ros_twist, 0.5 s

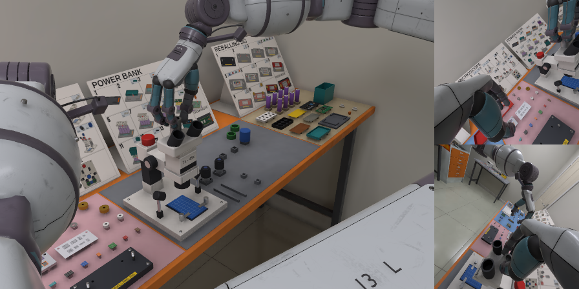R 716 129 266, 5 3 -100, -1 100 3, 17, tips 21 39 153, 30 75 155, 6 77 154. L 726 419 225, 0 0 -100, -94 33 0, 42, tips 21 -27 153, 30 -89 155, 6 -89 154. Base. Camera 129 645 608, 59 -66 -47, -75 -66 -2

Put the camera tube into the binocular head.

right_twist: {linear: {x: -0.001, y: 0.001, z: -0.007}, angular: {x: 0.01, y: 0.00, z: -0.10}}
right_gripper: {position: 0.002}
right_thumb: {thumb_x: 0.000, thumb_y: 0.000, thumb_z: 0.000}
right_index: {index_x: 0.000, index_y: 0.000, index_z: 0.000}
right_middle: {middle_x: 0.000, middle_y: 0.000, middle_z: 0.000}
left_twist: {linear: {x: 0.000, y: 0.000, z: 0.000}, angular: {x: 0.00, y: 0.00, z: 0.00}}
left_gripper: {position: 0.042}
left_thumb: {thumb_x: 0.000, thumb_y: 0.000, thumb_z: 0.000}
left_index: {index_x: 0.000, index_y: 0.000, index_z: 0.000}
left_middle: {middle_x: 0.000, middle_y: 0.000, middle_z: 0.000}
cmd_vel: {linear: {x: 0.000, y: 0.000}, angular: {z: 0.000}}
